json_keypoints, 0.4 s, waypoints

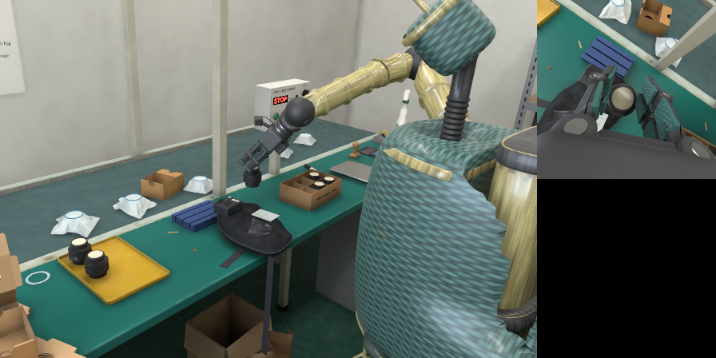R 666 2 973, 58 27 -76, 42 -91 0, 42. Base. Camera -348 876 1462, 67 -63 -38, -67 -74 4
{"arm": {"points": [596.3, -30.5, 1064.4, 653.2, 30.6, 972.8, 679.3, -25.7, 972.5]}, "base": [0.0, 0.0, 0.000]}

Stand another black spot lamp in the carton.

{"arm": {"points": [615.1, -169.6, 1060.7, 680.8, -122.3, 968.4, 695.8, -172.4, 968.2]}, "base": [-0.1, 0.1, 0.000]}
